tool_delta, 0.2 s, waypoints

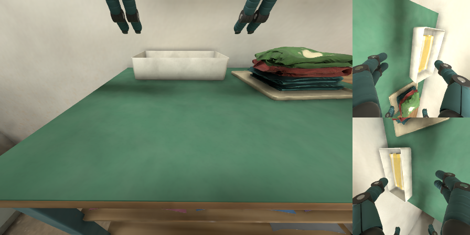R 121 -50 302, 0 79 61, 1 61 -79, 100, tips 0 -59 145, 12 58 146, -12 58 146. L -80 -51 300, 0 79 61, -1 -61 79, 100, tips 0 59 146, 12 -58 147, -12 -58 147. Base. Head 0 36. Camera 149, 0 58 81, 100 0 0

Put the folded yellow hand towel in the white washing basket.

done
